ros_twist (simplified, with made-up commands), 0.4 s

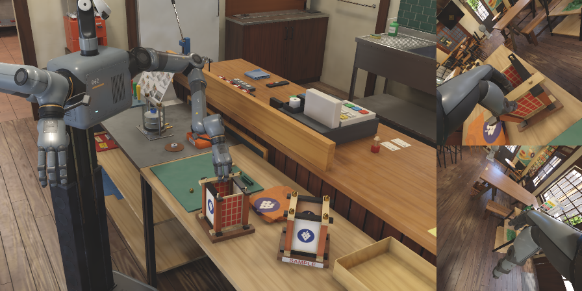R 416 -503 554, 0 0 -100, 64 -77 0, 96, tips 17 -13 122, 29 106 123, 6 107 125, -18 107 121. L 492 205 201, 1 -1 -100, -79 62 -1, 20, tips 16 -28 124, 25 -64 125, 6 -64 124, -14 -43 57. Base. Camera 1273 -1203 1149, -44 78 -45, 87 50 2

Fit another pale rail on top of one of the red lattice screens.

right_twist: {linear: {x: 0.000, y: 0.000, z: 0.000}, angular: {x: 0.00, y: 0.00, z: 0.00}}
right_gripper: {position: 0.096}
right_thumb: {thumb_x: 0.000, thumb_y: 0.000, thumb_z: 0.000}
right_index: {index_x: 0.000, index_y: 0.000, index_z: 0.000}
right_middle: {middle_x: 0.000, middle_y: 0.000, middle_z: 0.000}
right_ring: {ring_x: 0.000, ring_y: 0.000, ring_z: 0.000}
left_twist: {linear: {x: 0.000, y: 0.000, z: 0.000}, angular: {x: 0.00, y: 0.00, z: 0.00}}
left_gripper: {position: 0.027}
left_thumb: {thumb_x: 0.000, thumb_y: 0.014, thumb_z: 0.001}
left_index: {index_x: 0.000, index_y: -0.014, index_z: 0.000}
left_middle: {middle_x: 0.000, middle_y: -0.014, middle_z: 0.000}
left_ring: {ring_x: 0.000, ring_y: 0.000, ring_z: 0.000}
cmd_vel: {linear: {x: 0.000, y: 0.000}, angular: {z: 0.000}}
